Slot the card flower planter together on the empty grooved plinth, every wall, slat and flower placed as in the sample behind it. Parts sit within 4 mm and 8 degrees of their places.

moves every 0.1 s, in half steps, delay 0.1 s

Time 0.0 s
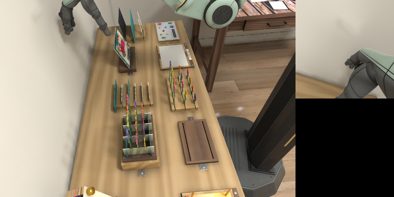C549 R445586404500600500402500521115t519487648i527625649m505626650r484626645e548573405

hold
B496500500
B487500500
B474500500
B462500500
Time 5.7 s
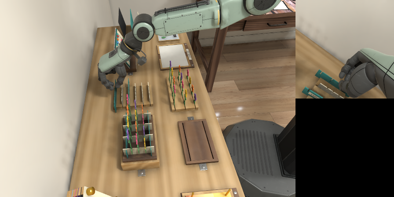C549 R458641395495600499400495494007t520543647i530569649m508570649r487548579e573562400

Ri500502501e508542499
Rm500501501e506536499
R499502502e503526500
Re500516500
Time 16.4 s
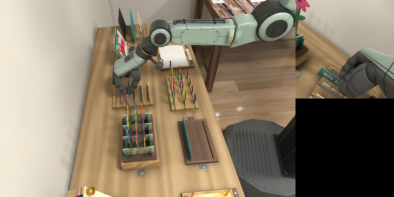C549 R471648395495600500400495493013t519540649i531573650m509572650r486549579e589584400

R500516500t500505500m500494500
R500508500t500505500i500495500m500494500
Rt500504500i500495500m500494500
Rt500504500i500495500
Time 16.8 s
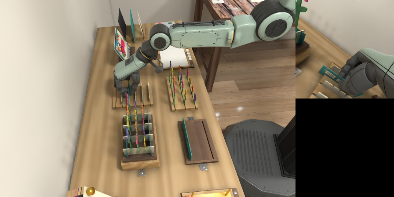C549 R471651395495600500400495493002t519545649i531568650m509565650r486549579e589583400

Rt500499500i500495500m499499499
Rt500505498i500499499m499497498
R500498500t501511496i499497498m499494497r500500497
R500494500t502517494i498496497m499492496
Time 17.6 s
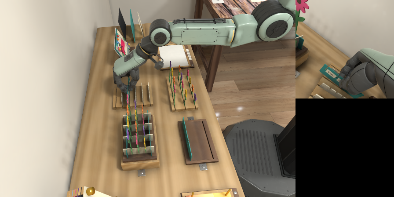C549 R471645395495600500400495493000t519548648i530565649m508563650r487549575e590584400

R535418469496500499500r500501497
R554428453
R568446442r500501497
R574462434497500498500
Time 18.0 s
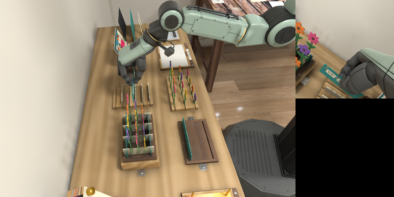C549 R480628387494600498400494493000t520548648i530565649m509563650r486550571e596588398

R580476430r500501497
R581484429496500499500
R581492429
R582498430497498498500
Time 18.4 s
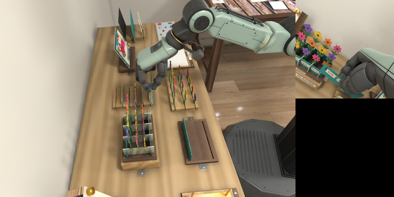C549 R497623372494600496400494494000t520548648i530565649m509563650r486551568e610594394

R584502428495498496500
R584506431
R584512434497500498500
R586520438496500499500t500513496r500501499
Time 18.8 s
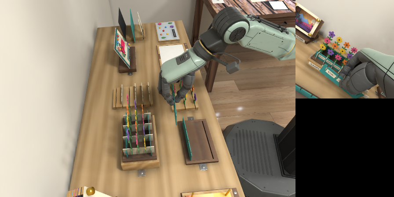C549 R516623357495600494400494494000t520548648i530565649m509563650r486551568e623598392

R586532445496500499500
R582546453
R575562459497500498500
R566572467496500499500
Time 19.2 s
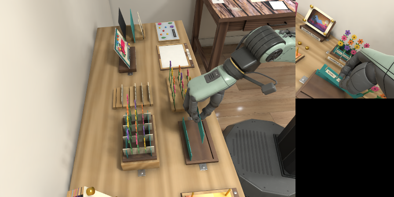C549 R534632345494600492400494494000t519548648i530565649m509563650r486552567e638601394

R547568478496498499500
R526556490
R508534496
hold
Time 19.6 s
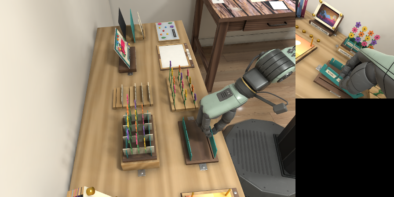C549 R543645341495599490400495494000t519548648i530565650m509563650r486552567e647601399

R500500500
hold
hold
R500504500500496503500
R501510498502490504500
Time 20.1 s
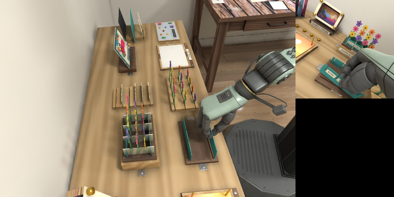C549 R543646341495599490400495494000t519548648i530565650m509563650r486552567e647601399

R501510498502490504500
R501506498
R498504503
R495502506
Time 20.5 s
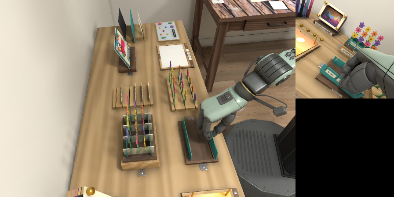C549 R543648340493599490401492488000t519548648i530565650m509563650r486552567e649601400

R491500508
R490500510
R495502509
R501502508502500501500
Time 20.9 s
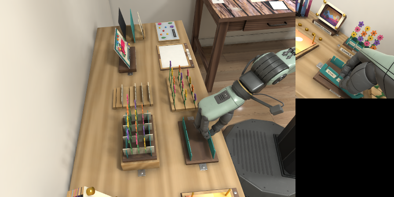C549 R541648342493599490401492488000t519548648i530565650m509563650r486552567e648601400

R505504506507500501500
R505506504510500500500
R504510498512500501500
R502510494513500500500
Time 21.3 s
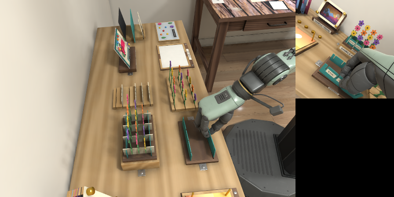C549 R542649344493600494401492488000t519548648i530565650m509563650r486552567e648601400

R501510496510500500500
R500508497
R501508498
R501506498
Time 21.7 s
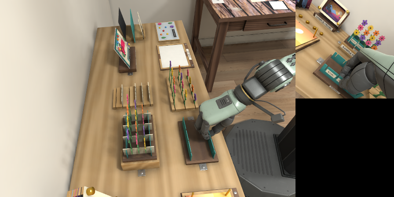C549 R542651343492600501401493487000t520548648i530565650m509563650r486552567e647601399

R501506498
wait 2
R500504500t500508497i500497499m499496498
R500502500t500501500i500499500m500499500
Rt500499500i500501500m500501500
hold
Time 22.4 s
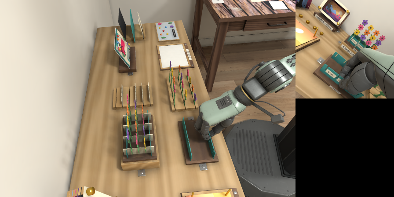C549 R542651343492600501401493487000t519547649i531565650m509564650r486552567e647601399

Rt500500499i500501500m500501500
Rt500499500i500501500m500501500
R500498500t500496500i500505500m500504500
R500482500t500493500i500506500m500508500r500498505
R500464500t500495500m500506500r500497508
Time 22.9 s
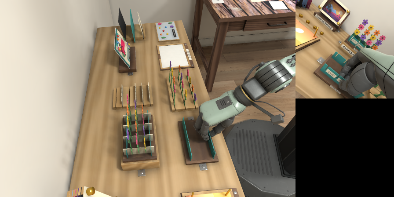C549 R542651343493600501401493487003t519545649i530568650m509566650r486552567e647601399

R481450511t500498500i500502500r500497508
R458444528r500499507
R433456544498502499500r500500505
R417472555
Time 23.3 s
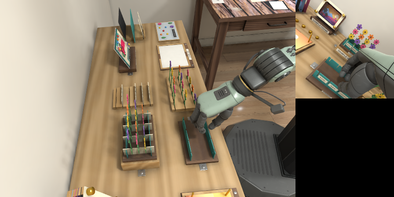C549 R538641345493600501401493487013t519540649i530572650m509572650r487548576e644601397

R411486560501502498500
R408492560
R408496560500504500500
R409498561
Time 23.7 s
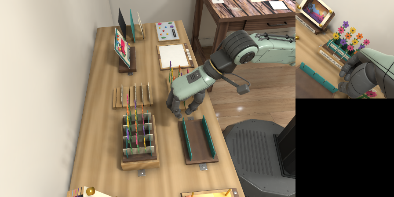C549 R519637358494600500401494488013t519540649i530572650m509572650r486548579e631600393

R409498561
R409500561500502503500
R411502560500504500500
R409502559
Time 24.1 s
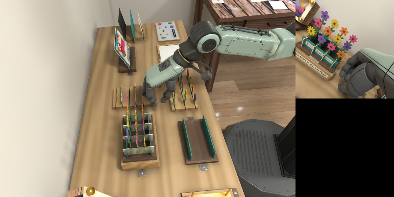C549 R499637372494600500401494490013t519540649i530572650m509572650r486548579e615596393

R408502560
R408506560500502503500
R416512556500504503500
R422520551
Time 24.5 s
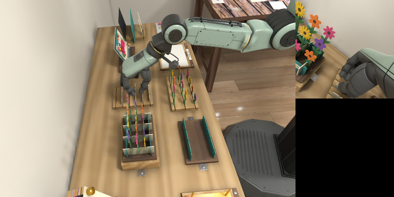C549 R479638385495600500400495491013t519540649i530572650m509572650r486548579e597588396

R438530541
R458538525
R480534512500502500500
R495516504
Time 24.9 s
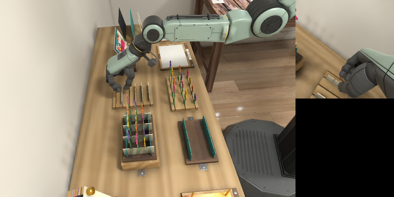C549 R465644395495600499400495493013t519540649i530572650m509572650r486548579e583579400

hold
R502500497500500503500
hold
hold
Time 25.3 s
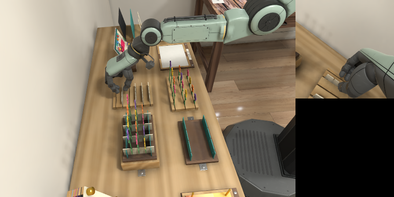C549 R464646395495600499400495493013t519540649i530572650m509572650r486548579e582578400

hold
R498508499
R498516499
R498522499
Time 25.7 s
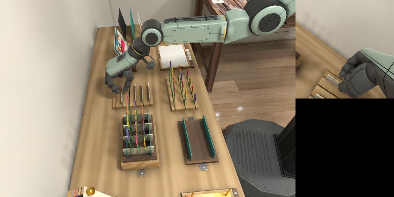C549 R464647395495600499400495493013t519540649i530572650m509572650r486548579e582578400

R500524500t500501500i500499500m500498500
R500522500t500505500i500496500m500494500
R500514500
R500506500t500504500i500496500m500494500
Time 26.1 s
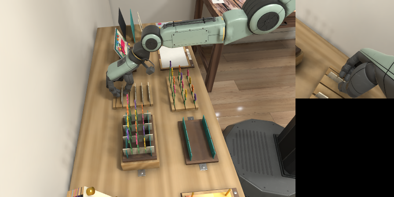C549 R464652395495600499400495493010t519542649i530571650m509570650r486548579e581577400

Rt500504500i500496500m500495500
R500500500t500504500i500496500
Rt500499500i500495500m499499499
Rt501504498i500499499m499496498
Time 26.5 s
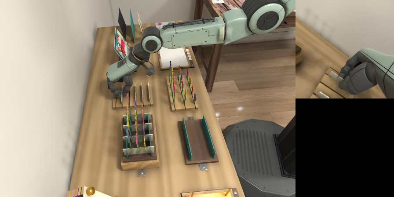C549 R464652395495600499400494493000t519546649i530566650m509564651r486548579e580577400

R500498500t501513496i499496498m499492497r500500498
R500492500t502521492i498494496m499490495r500500496
R500476500t502522492i498492497m499489494
R504462498500498500500r500500497
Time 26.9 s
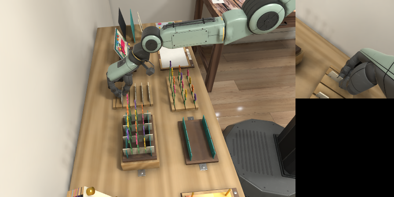C549 R464652395495600499400495493000t519547648i530564649m508563650r487549577e581577400

R519450489500486500500t502520492r500500497
R534446479500474500500r500500497
R547454468501466498500r500501497
R561464461500464497500r500501497
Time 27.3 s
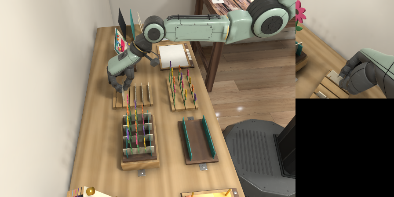C549 R468642392494600499402494483000t519548648i530564649m508563650r487549573e586581400

R567472456498464499500
R570478453498462499500r500501497
R569484450500462497500
R566486447500464497500
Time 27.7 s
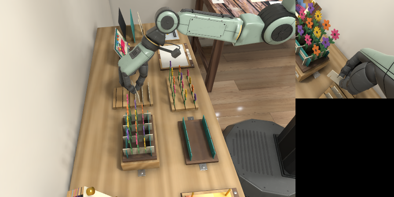C549 R482635383494600498410494457000t519548648i530564649m508563650r486550570e595588400

R563488445498464499500r500502499
R563490442498462499500
R564494441500462497500
R561496438500464497500
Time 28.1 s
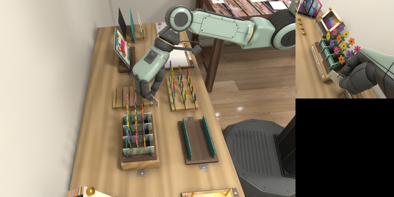C549 R496632371495600497425494434000t519548648i530564649m508563650r486552568e603591398

R559498437498464499500
R557498436498462499500
R556498435498462499500
R554500433500464497500
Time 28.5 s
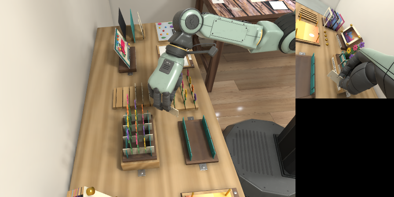C549 R509631357496600496446495416000t519548648i530564649m508563650r486552568e607593395

R554502433500464497500
R554504433498464499500
R553508435498464499500
R553514435498464499500
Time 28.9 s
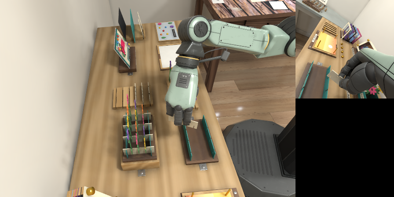C549 R521631343498600495471495405000t519548648i530564649m508563650r486552568e609594391

R549522437498464499500
R544530443498466499500
R531534460498472499500
R516532479500480500500
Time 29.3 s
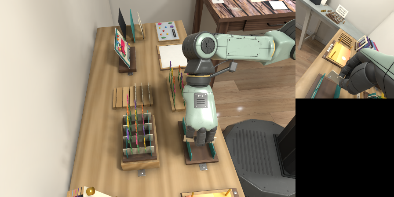C549 R532636329499600495497495400000t519548648i530564649m508563650r486552568e609593387

R505520494500490500500t501519493
hold
hold
hold
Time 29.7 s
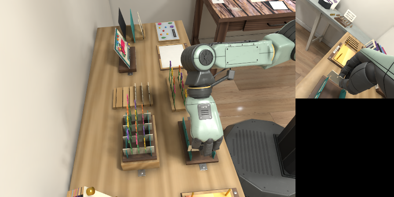C549 R534640326500600495507495400000t519548648i530564649m508563650r486552568e608593386

R502502501496494499500
R503504502492488501500
R500506503494490501500
R500510503
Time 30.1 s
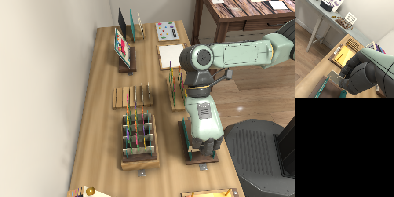C549 R534641326500600492511492401000t519548648i530564649m508563650r486552568e607593386

R500512500
R500516500
R500520500
R500524500
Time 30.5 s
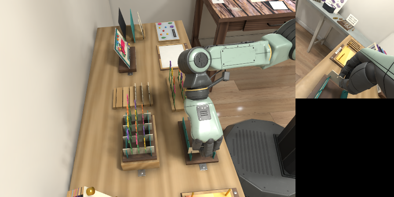C549 R534643326500600491513491401000t519548648i530564649m508563650r486552568e607592386

R500526500
R500526500
R500524500
R500520500
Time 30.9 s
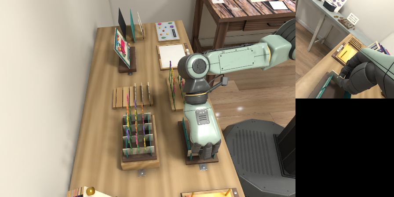C549 R534649326500600491513491401000t519548648i530564649m508563650r486552568e607593386

R500510500
hold
R500504500
hold
Rt500514495i499493497m499492496
R500502500t500505498i500498499m500497499
R500500500t500499500i500501500m500501500
hold
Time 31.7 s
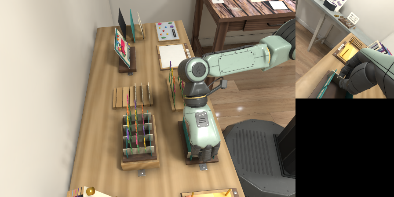C549 R534651326500600491513491401000t519548648i530565649m508563650r486552568e607593386

Ri500501500m500501500
Rt500499500i500501500
Rt500497500i500503500m500503500
R500498500t500493500i500506500m500508499r500498503
R500484500t500494500r500497507
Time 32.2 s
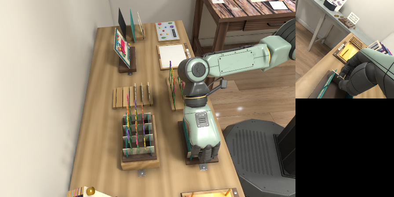C549 R534651326500600491513491401004t519544648i530568649m508566650r486552568e607593386

R500464500t500497500i500503500r500497508
R491452511500512500500r500499507
R480450525500526500500r500499505
R470460542501534498500
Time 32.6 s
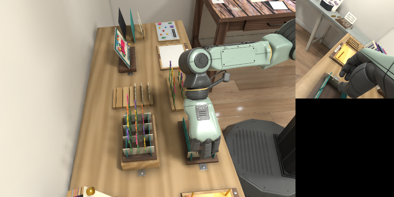C549 R533643328500600491507491401013t519540648i530572649m509573649r487549577e608593387

R460474552501536498500r500500502
R455484558500538500500
R453490560500538500500
R453494560503536500500
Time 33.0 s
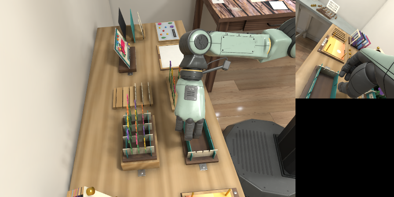C549 R524637340498600492478491403013t519540648i530572649m509573649r487549580e610594391

R455496558503536500500
R455498558500538500500
R453500560500538500500
R453500560502536501500
